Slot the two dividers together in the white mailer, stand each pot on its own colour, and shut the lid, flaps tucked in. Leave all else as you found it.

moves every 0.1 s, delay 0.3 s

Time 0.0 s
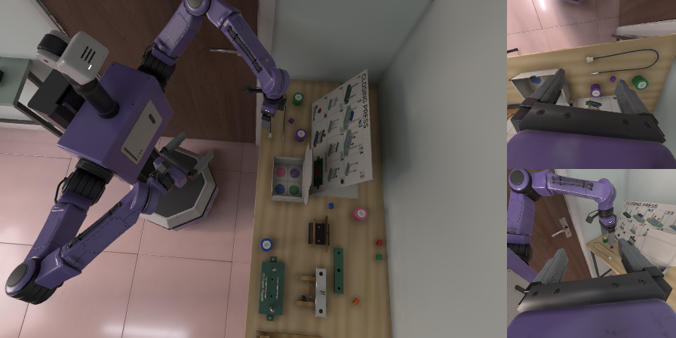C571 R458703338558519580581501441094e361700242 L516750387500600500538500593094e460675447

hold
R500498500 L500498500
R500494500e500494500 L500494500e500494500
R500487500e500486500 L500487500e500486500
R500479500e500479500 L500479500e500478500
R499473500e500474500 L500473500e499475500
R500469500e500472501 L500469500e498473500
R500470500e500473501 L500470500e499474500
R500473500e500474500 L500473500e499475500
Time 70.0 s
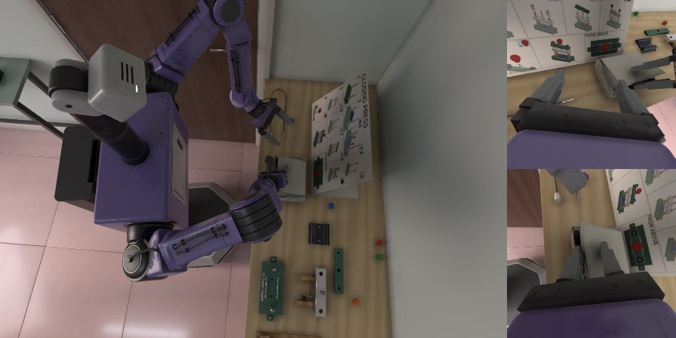C571 R526772342532571562593464493036e502657273 L529760373571558460452500413094e480647413

R500500499501500507510
R500500500500500504500
hold
hold
R500501500
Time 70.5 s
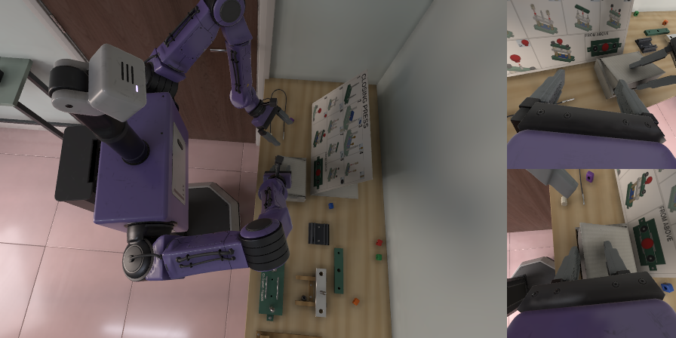C571 R527771342521575563597479493046e506660262 L529761373571558460452500413094e480647413

R499502500500500501500
R498504500501500503500
R496507500501500507500
R495510501501500510500
R496511500501500511500
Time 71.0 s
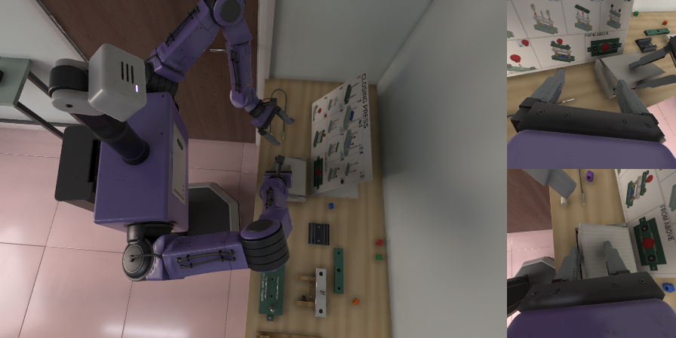C571 R527771342520575563598480493046e506661261 L529760373571558460452500413094e480647413

R497512500501500510500
R498512500500500508500
R498512500500500505500
R498508500500500503500
hold
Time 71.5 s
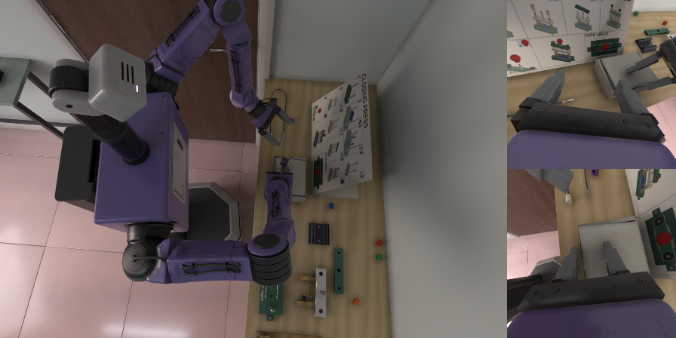C571 R525776342509576564600494493046e509670254 L529761373571558460452500413094e480647413

R499502500
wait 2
R500496500
R500490499
R500481495500501500500
R500475488501502500500
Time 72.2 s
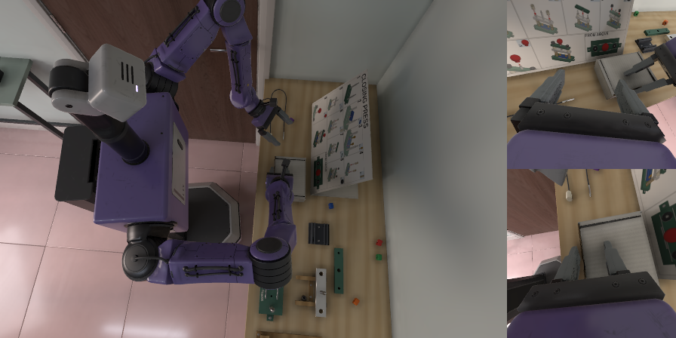C571 R525778342507576564600496493046e509672253 L529761373571558460452500413094e480647413

R500475474503504500500
R500478460505506501516
R500483448506508501500
R500486442505509501518
R500488440503509501500
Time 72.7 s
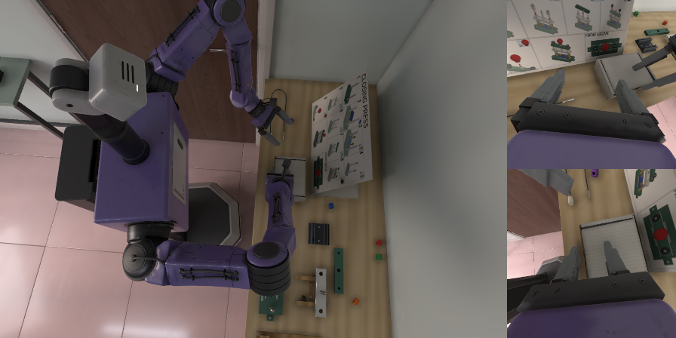C571 R525769337509575565599497490046e506665244 L529761373571557460452500413094e480647413

R500489441502508501516
R500490447501507501500
R500492455501506501500
R500495467501505501500
R500497478
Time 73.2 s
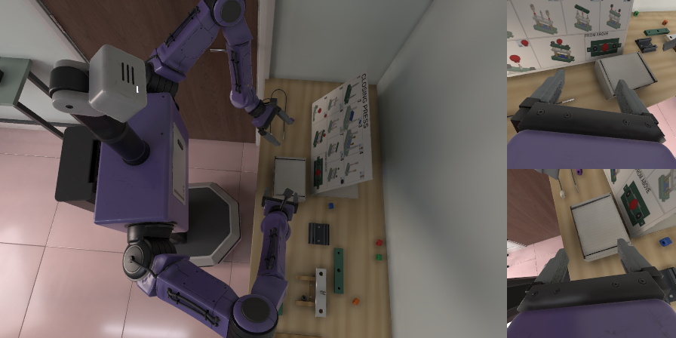C571 R525763311517571568597499477094e495663216 L529761373571558460451500413094e480647413

R501499489
hold
hold
hold
hold
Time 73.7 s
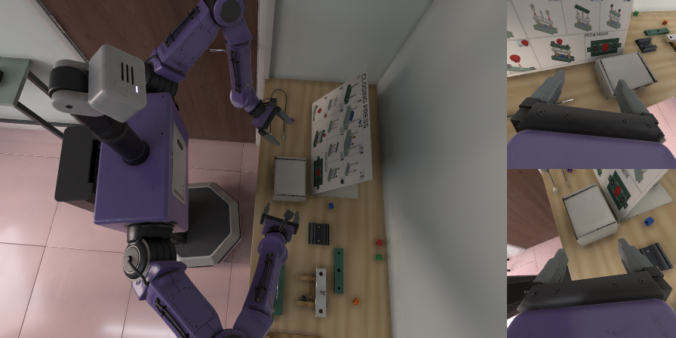C571 R525761299520570568596500471094e488664207 L529760373571558460452500413094e480647413

R500500499
hold
hold
hold
hold
hold
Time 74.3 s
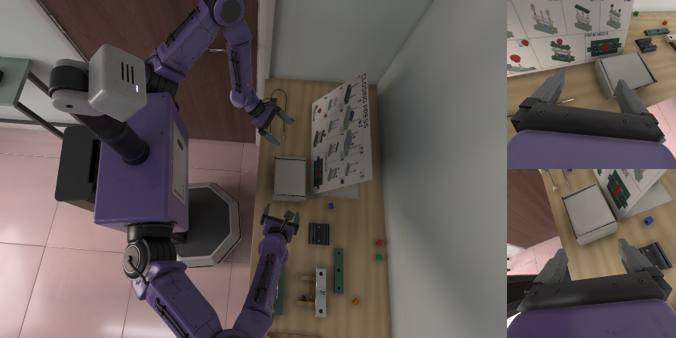C571 R525761299520570568596500471094e488664207 L529761373571558460452500413094e480647413

hold
hold
hold
hold
hold
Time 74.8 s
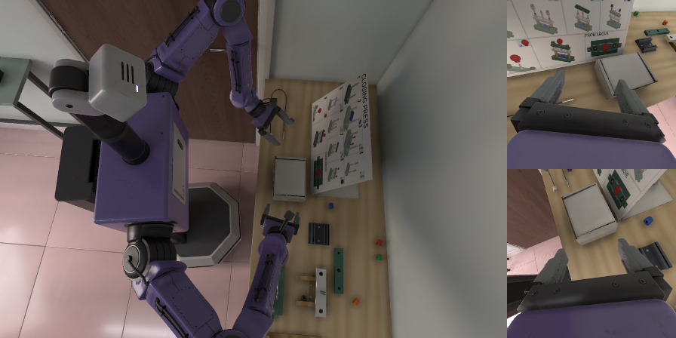C571 R525761299520570568596500471094e488664207 L529761373571558460452500413094e480647413

hold
hold
hold
hold
hold
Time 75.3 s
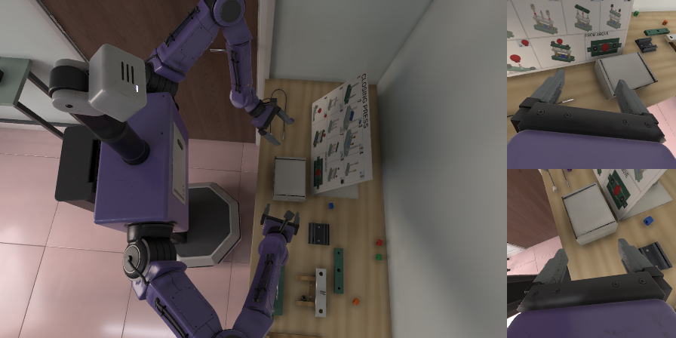C571 R525761299520570568596500471094e488664207 L529761373571558460452500413094e480647413

done
